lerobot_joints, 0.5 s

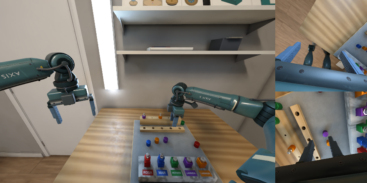R joints 92 76 -90 103 -89 92 -34, 418 -407 162, 0 1 -100, -88 48 0, 40. L joints 110 19 -91 79 -72 99 -119, 492 62 305, 0 0 -100, 0 -100 0, 110. Torso joints 433. Base. Camera 114 -38 546, 84 -37 -40, -41 -91 0
{"right_j1.pos": 91.7, "right_j2.pos": 76.4, "right_j3.pos": -89.8, "right_j4.pos": 103.1, "right_j5.pos": -88.8, "right_j6.pos": 91.7, "right_j7.pos": -34.3, "right_grip.pos": 37, "left_j1.pos": 110.3, "left_j2.pos": 19.0, "left_j3.pos": -91.5, "left_j4.pos": 78.8, "left_j5.pos": -72.1, "left_j6.pos": 98.7, "left_j7.pos": -119.1, "left_grip.pos": 100, "t1.pos": 432.7, "forward.pos": 0.0, "left.pos": 0.0, "turn_left.pos": 0.0}

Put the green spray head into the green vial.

{"right_j1.pos": 89.9, "right_j2.pos": 67.6, "right_j3.pos": -87.9, "right_j4.pos": 71.2, "right_j5.pos": -91.0, "right_j6.pos": 91.8, "right_j7.pos": -108.9, "right_grip.pos": 37, "left_j1.pos": 110.3, "left_j2.pos": 19.0, "left_j3.pos": -91.5, "left_j4.pos": 78.7, "left_j5.pos": -72.1, "left_j6.pos": 98.7, "left_j7.pos": -119.1, "left_grip.pos": 100, "t1.pos": 432.8, "forward.pos": -0.2, "left.pos": 0.0, "turn_left.pos": 0.0}
